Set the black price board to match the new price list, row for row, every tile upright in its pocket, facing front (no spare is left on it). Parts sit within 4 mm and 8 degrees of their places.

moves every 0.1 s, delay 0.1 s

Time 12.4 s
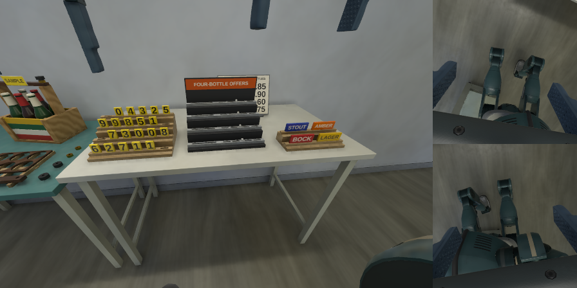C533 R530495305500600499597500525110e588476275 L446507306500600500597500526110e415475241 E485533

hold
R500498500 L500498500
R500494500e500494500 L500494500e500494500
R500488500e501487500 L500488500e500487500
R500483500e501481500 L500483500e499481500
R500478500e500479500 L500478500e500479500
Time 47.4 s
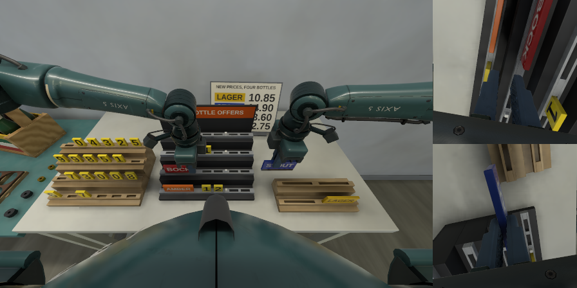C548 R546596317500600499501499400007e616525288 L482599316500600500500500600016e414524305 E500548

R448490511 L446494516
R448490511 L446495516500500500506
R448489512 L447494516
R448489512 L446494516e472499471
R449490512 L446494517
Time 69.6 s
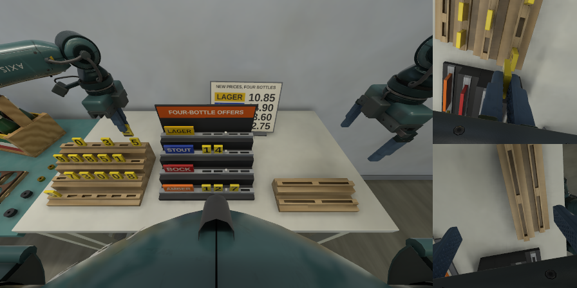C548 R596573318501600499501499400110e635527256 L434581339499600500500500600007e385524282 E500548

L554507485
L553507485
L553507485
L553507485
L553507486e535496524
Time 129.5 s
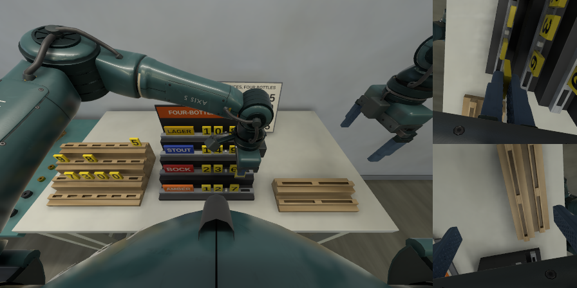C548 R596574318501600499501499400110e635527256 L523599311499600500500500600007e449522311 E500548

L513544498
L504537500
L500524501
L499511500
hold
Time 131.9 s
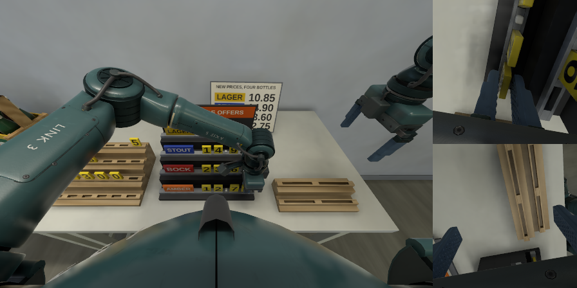C548 R596574318501600499501499400110e635527256 L528620310499600501500499600016e459536312 E500548

L492473501
L479470502
L462473503
L449482503e451479498
L444489504e446484495
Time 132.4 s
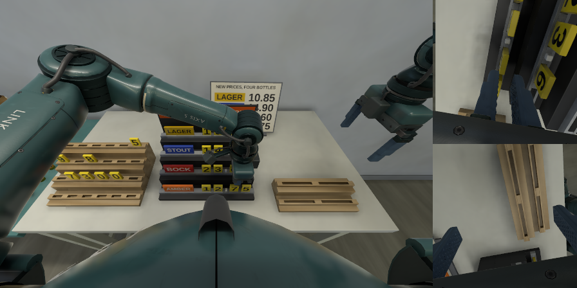C548 R596574318501600499501499400110e635527256 L516607311500600501500499600016e448528312 E500548

L443493504e445490491
L442495504e444493487
L443495504e445493482
L443495504
L442495504500500501506
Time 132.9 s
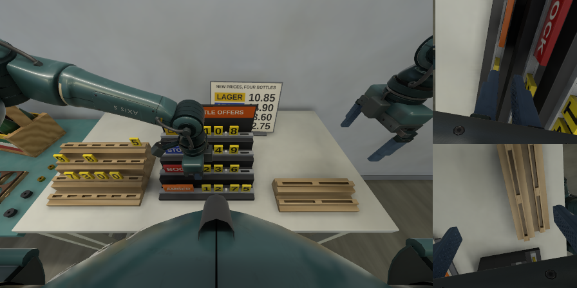C548 R597573318501600499501499400110e635527256 L489604312500600501500499600016e419522307 E500548

L442495504
L442494504
L442495504e454500461
L442495504e460500459
L443495505
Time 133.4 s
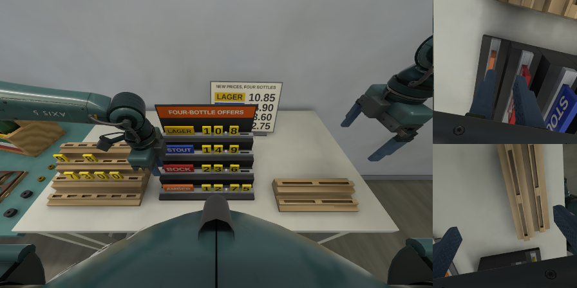C548 R597573318501600499501499400110e635527256 L459601314500600500500500600022e392521289 E500548

L443495504
L442495504
L444501504
L449511504
L463519503
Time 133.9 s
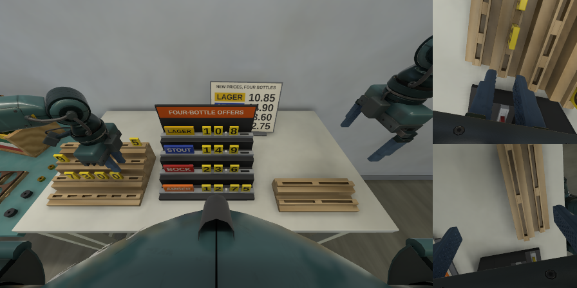C548 R597573318501600499501499400110e635527256 L426599317500600500500500600022e376526266 E500548

L481521502
L494515501
L499507501
L500502500
hold
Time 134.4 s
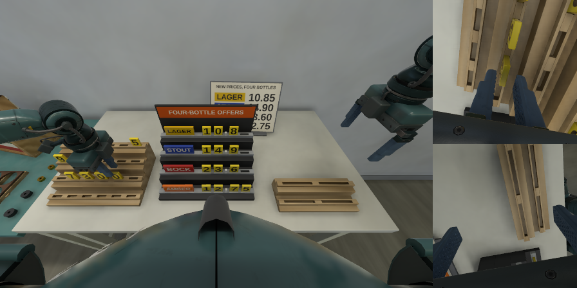C548 R596574318501600499501499400110e635527256 L418607317499600500500500600022e373530261 E500548

hold
L500508500
L500516500
L500517500
L500512500500500500478
L500506501
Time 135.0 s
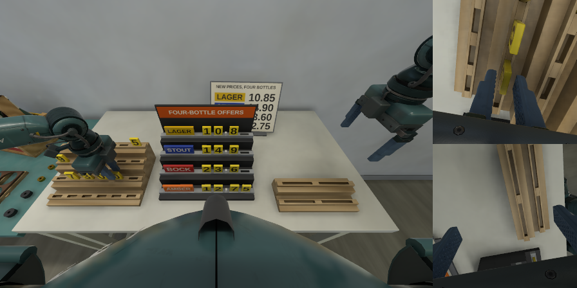C548 R596574318501600499501499400110e635527256 L418612317499600500500500600022e374531262 E500548

L500503500
hold
L500500500
L500497500
L500491500
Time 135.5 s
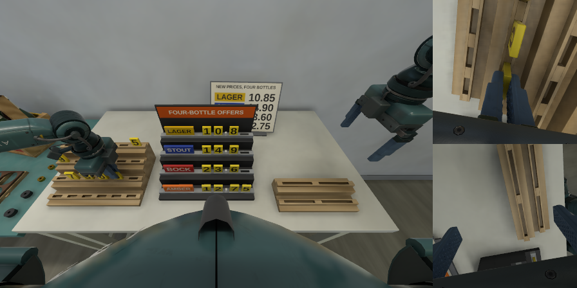C548 R596574318501600499501499400110e635527256 L418613317499600500500500600007e374532263 E500548

L500480500
L502471500
L512464500
L524462501e505485510
L538471502e512481524
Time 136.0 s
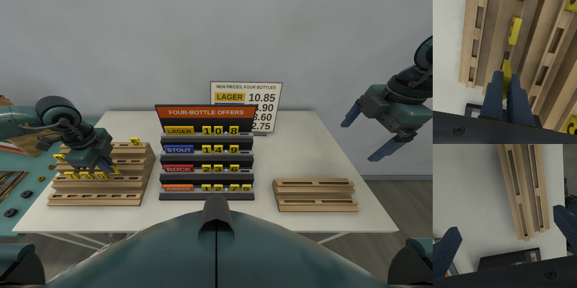C548 R597573318501600499501499400110e635527256 L420602317499600500500500600007e373530261 E500548

L548484502
L553493503
L555496502
L555497503
L554497503500500499500e536488539
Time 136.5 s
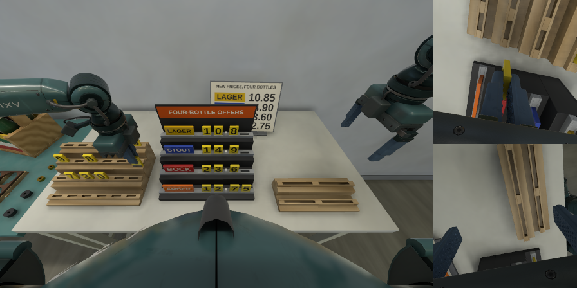C548 R596573318501600499501499400110e635527256 L444593318499600500500500600007e384521279 E500548

L555497503e539488537
L555497503e541491534
L554497502e543495531
L554496503e546495528
L553497503e546497524
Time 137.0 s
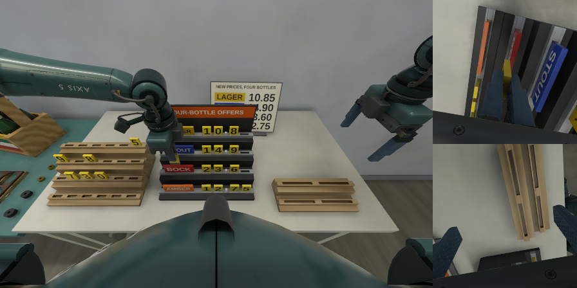C548 R596574318501600499501499400110e635527256 L473591320499600500500500600007e405516298 E500548

L554497503e548498521
L554497502e549499517
L554496503
L554497502
L554498503
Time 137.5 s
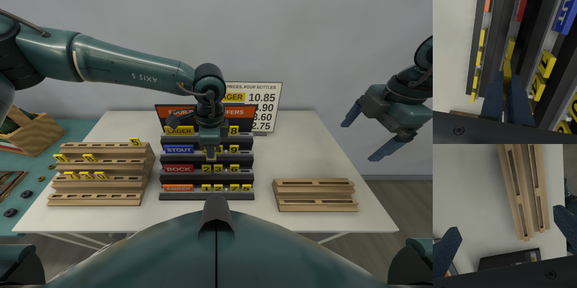C548 R596573318501600499501499400110e635527256 L502589322499600500500500600007e431515308 E500548

L552505503
L549513503
L533528501
L515539501
L504536501
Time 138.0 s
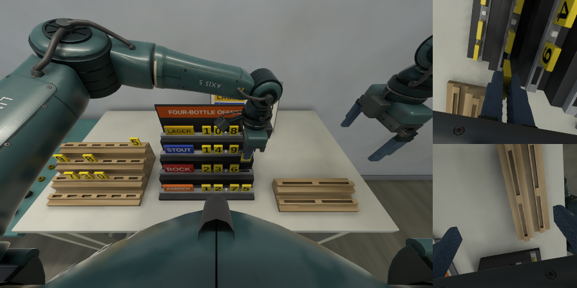C548 R596573318501600499501499400110e635527256 L527595323499600500500500600007e455521311 E500548

L500525501
L499511500
L499504500
hold
hold
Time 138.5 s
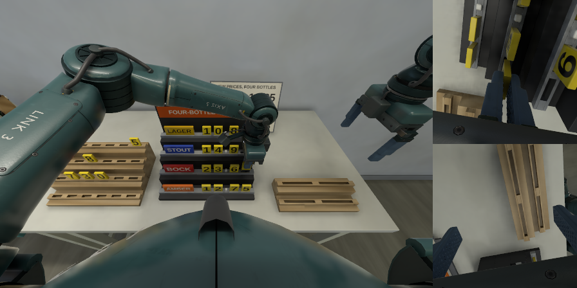C548 R596573318501600499501499400110e635527256 L528606323499600501500499600007e458527311 E500548

hold
L500502500
L500506500
L500510500
L500510500
L500507500
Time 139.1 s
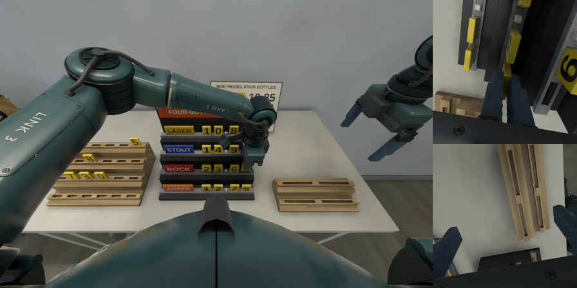C548 R596573318501600499501499400110e635527256 L528608323499600501500499600007e458529312 E500548

L500504500
hold
hold
L500500500499500500510
L500500500499500500509
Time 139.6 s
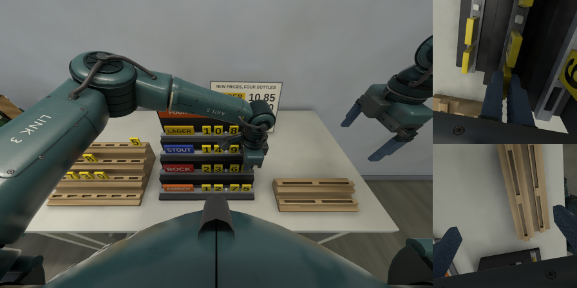C548 R596573318501600499501499400110e635527256 L528610323499600501500499600007e458530312 E500548

hold
hold
hold
L500496500
L499491500
L494482500
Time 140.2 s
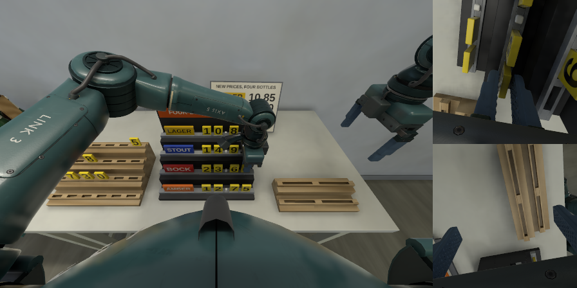C548 R596573318501600499501499400110e635527256 L528610323499600500500500600016e458530312 E500548

L486477500e484482500
L469482499e469480500
L453491498
L445498498500500500500
L443500498
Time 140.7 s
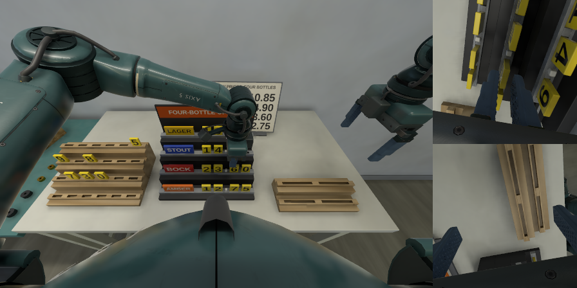C548 R596573318501600499501499400110e635527256 L516602323499600500500500600016e446522312 E500548

L443501497
L444501497
L444501497
L444501498500500500506e452497479
L444501498e453496475
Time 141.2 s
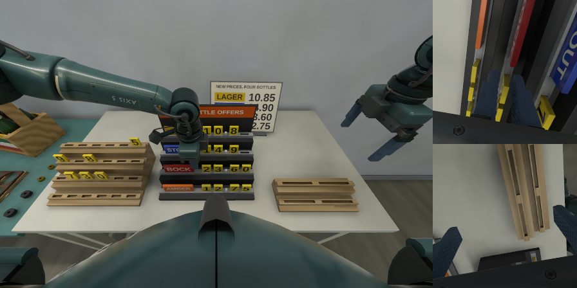C548 R596573318501600499501499400110e635527256 L483602321500600500500500600016e417520305 E500548

L444501498
L444500498500500501500
L445501497
L445501497
L444501498
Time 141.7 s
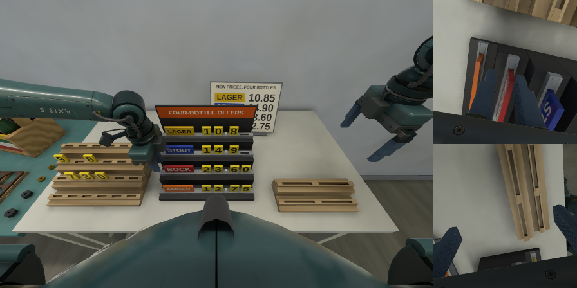C548 R596574318501600499501499400110e635527256 L453603319500600500500500600022e393521289 E500548

L444500498e469507459
L444501498
L445500498e476516458
L444501498
L445503498
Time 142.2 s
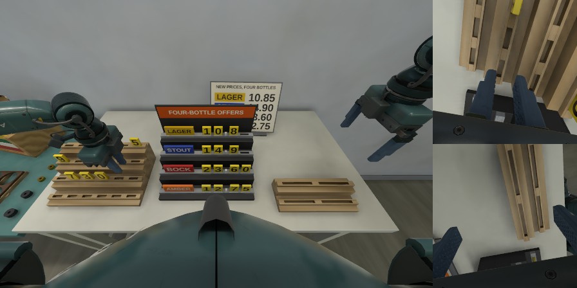C548 R596574318501600499501499400110e635527256 L424603318500600500500500600022e376526267 E500548

L451505498
L466509498
L483511499
L494508500
hold
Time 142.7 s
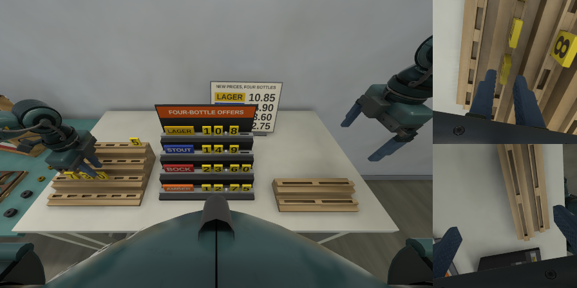C548 R597573318501600499501499400110e635527256 L406606317500600500500500600022e371532253 E500548

hold
hold
L501509500
L501516500
L500516500
L500511501500500500478
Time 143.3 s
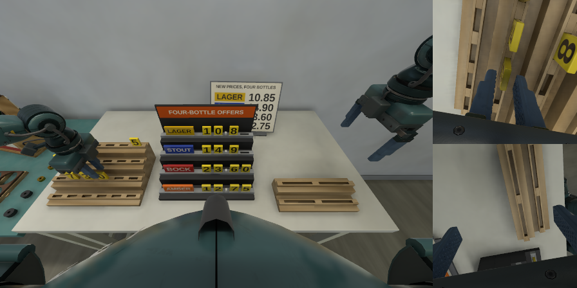C548 R596573318501600499501499400110e635527256 L406610317499600500500500600022e371533254 E500548

L500507500
L500503500
L500501500
L500500500
L500497500
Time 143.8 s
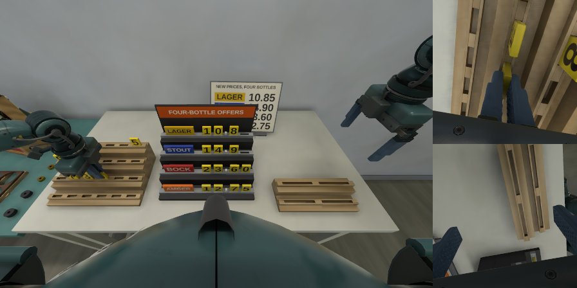C548 R596573318501600499501499400110e635527256 L406613317499600500500500600007e371533255 E500548

L500491500
L500480500
L503471500
L519469502
L536473506
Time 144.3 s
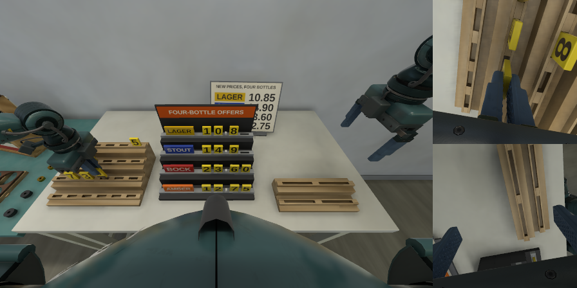C548 R596573318501600499501499400110e635527256 L406606317500600500500500600007e371533253 E500548

L548480508
L552486508
L554489508
L554490508
L554490508
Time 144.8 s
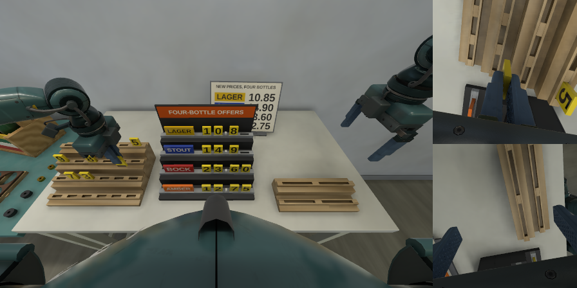C548 R596573318501600499501499400110e635527256 L430596321499600500500500600007e377527270 E500548

L553489508e530486539
L553489508e533485537
L552489508e536487535
L553490508e538490533
L553490508e540492530
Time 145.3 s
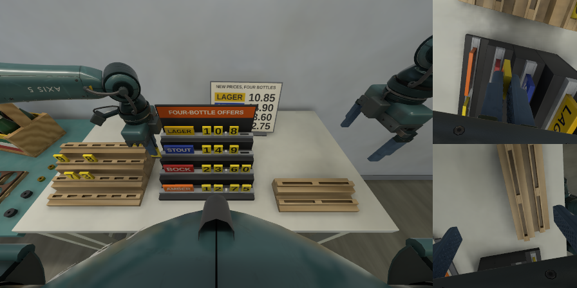C548 R596574318501600499501499400110e635527256 L458590325499600500500500600007e394520290 E500548

L553490508e542492527
L552489508
L553489508
L553489508
L553489508
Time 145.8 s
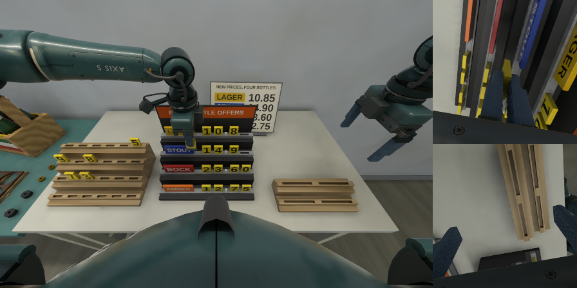C548 R596574318501600499501499400110e635527256 L486585330499600500500500600007e417516304 E500548

L553490508
L553490508
L552492508
L551502508
L545516507
